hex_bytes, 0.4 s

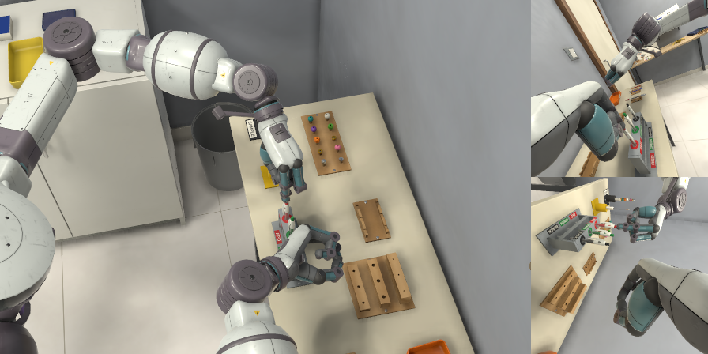R 111 1238 695, 89 46 1, 2 -5 100, 0, tips 24 49 132, 28 66 135, 9 55 85. L 1 1279 888, 10 93 -34, -50 34 80, 0, tips 30 -55 100, 26 -61 154, 8 -54 93. Base. Camera 2241, -3 81 59, 100 3 0

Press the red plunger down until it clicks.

800800800800800800FFD80080080080080080080080080082778C6FA800800800FFF8008008008017F67FD800800800800800800
